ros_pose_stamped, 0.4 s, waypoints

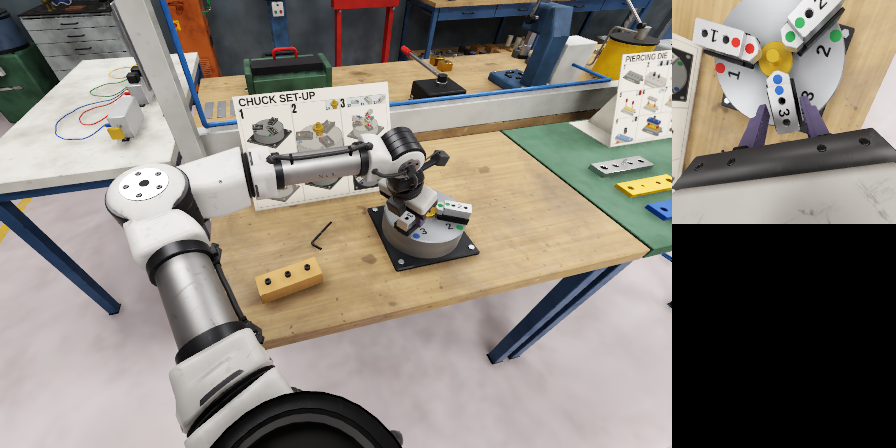R 676 -301 107, 20 -35 -91, -87 -49 -1, 44. Base. Head -14 46. Camera 248 -19 577, 68 -17 -72, -24 -97 0
pose: {position: {x: 0.6755, y: -0.3010, z: 0.1067}, orientation: {x: 0.845, y: -0.493, z: 0.180, w: 0.102}}
gripper: {position: 0.0438}
base: {forward: 0.0000, left: 0.0000, turn_left: 0.000}
head: {pan: -0.243, tilt: 0.802}

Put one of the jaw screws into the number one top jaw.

pose: {position: {x: 0.6715, y: -0.2911, z: 0.1175}, orientation: {x: 0.850, y: -0.485, z: 0.178, w: 0.101}}
base: {forward: 0.0000, left: 0.0002, turn_left: 0.000}
